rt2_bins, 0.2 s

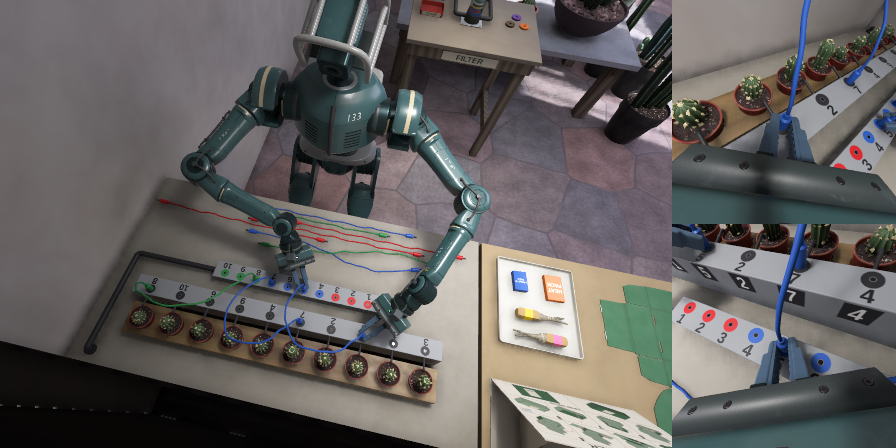R 537 -3 861, 60 38 -71, 54 -84 1, 13. L 654 208 899, 55 -60 -58, -73 -68 1, 13. Base. Camera 897 107 1919, -49 -4 -87, -18 98 6

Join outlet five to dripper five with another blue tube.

0 128 128 128 128 129 128 190 128 128 128 128 129 128 201 128 128 128
